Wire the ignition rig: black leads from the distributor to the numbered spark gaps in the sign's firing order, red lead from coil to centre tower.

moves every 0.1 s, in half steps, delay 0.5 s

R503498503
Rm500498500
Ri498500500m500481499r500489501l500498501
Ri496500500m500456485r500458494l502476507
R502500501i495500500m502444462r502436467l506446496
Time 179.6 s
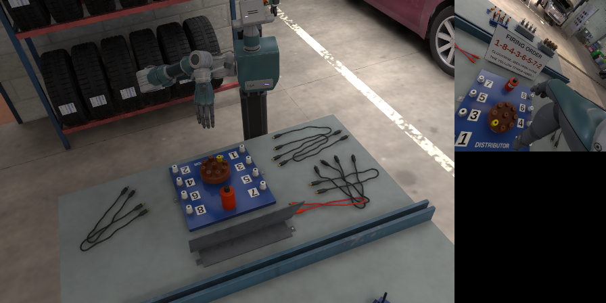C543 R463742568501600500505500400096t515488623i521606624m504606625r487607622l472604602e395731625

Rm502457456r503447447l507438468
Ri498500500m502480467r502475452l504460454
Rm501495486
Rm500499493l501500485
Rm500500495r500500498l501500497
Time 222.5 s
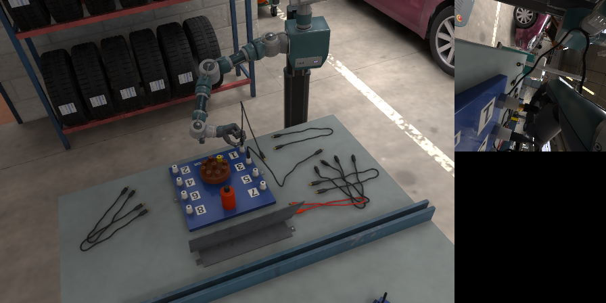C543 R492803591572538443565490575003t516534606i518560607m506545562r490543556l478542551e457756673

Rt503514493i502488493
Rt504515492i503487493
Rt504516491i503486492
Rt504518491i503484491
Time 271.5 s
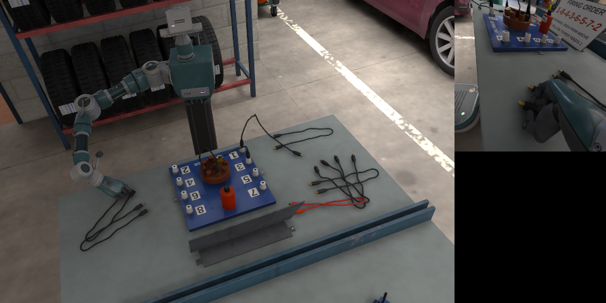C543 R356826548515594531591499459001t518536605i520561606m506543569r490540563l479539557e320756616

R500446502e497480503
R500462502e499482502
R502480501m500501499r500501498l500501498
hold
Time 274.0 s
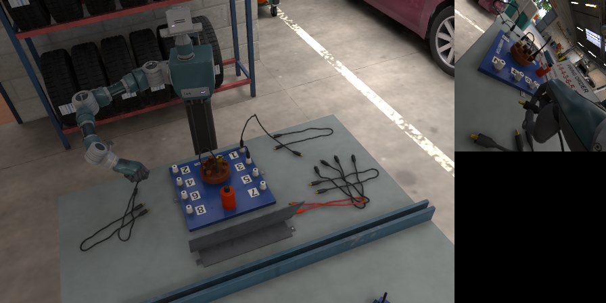C543 R384799537524595482597476504002t519536605i518562607m506545563r490542556l478541551e319751616

R543494499463484493500
R544494501463486493500
R546494503463488491500e500512502
R546492503463488491500e502516501
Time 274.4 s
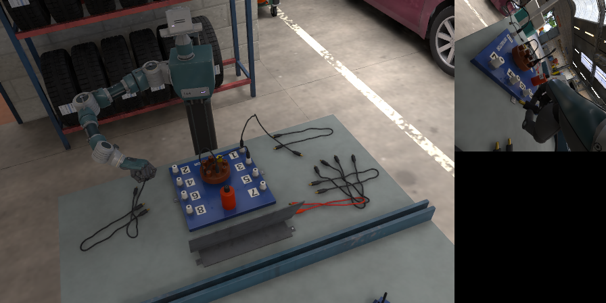C543 R392797535532587463594474521002t519536605i518562607m506545563r490542556l478541551e319753616

R546492503463488493500e502518501
R548494502463490493500
R550494504461490493500
R550490502461492493500
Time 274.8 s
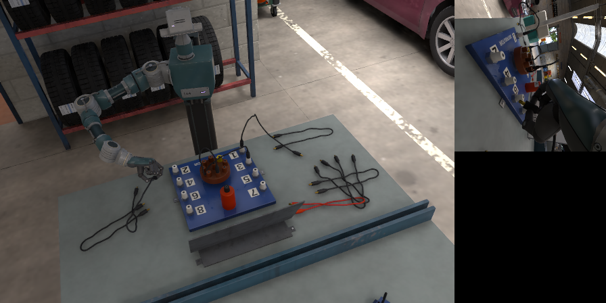C543 R401796534540574447590477537002t519536605i518562607m506545563r490542556l478541551e319756617

R553490499461492493500
R558492492461494493500e522548488
R561502478468496496500e536564479
R558510467474498496500e544562470
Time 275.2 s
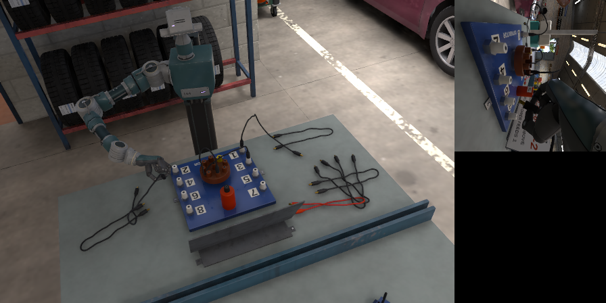C543 R410794533548556433586484548002t519536605i518562607m506545563r490542556l478541551e320760617

R546516463e542544469
R531514469
R515508486
R506502499
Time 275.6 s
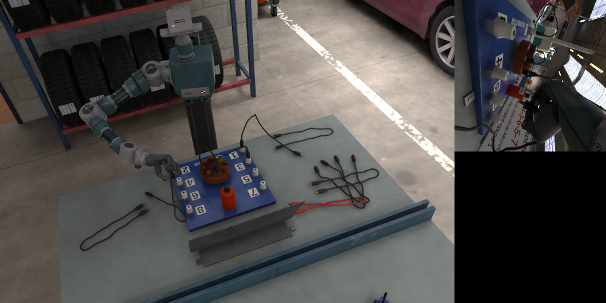C543 R421792531554535423583494555002t519536605i518562607m506545563r490542556l478541551e323767615

Rt500514493i503485491r500501500
hold
hold
hold
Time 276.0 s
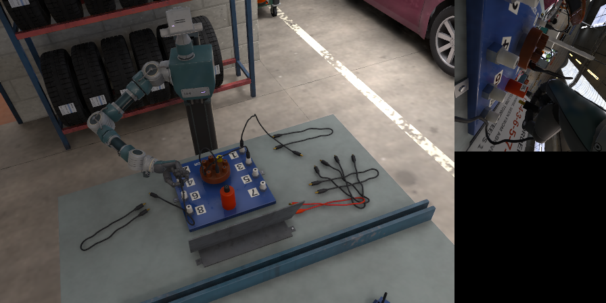C543 R429795524554528421583498556002t519536605i518562607m506545563r490542556l478541551e330776610

hold
hold
R500512500498498499500e508524506
R500524498497498497500e515542511
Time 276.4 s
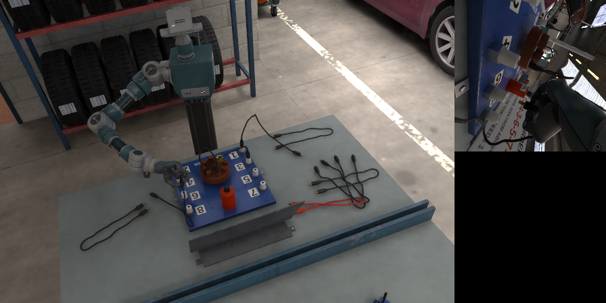C543 R429795524554528421583498556002t518537606i519562607m506545563r490543556l478541551e331776609

R500530498497500495500e518548514
R502524500e516538513
R502518501e511528510
R502512501e510522506
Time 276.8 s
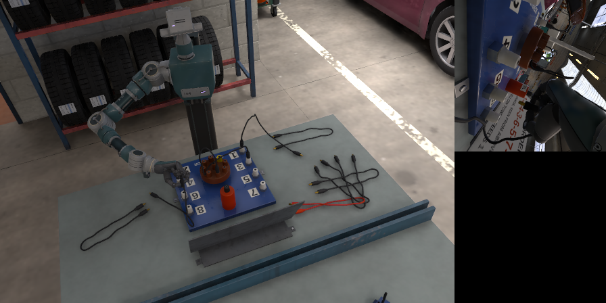C543 R429795524554528421583498556002t518537606i519561607m506545563r490543556l478541551e331776609

R502510501e507514502
R502510501e505508503
Re502504501
hold
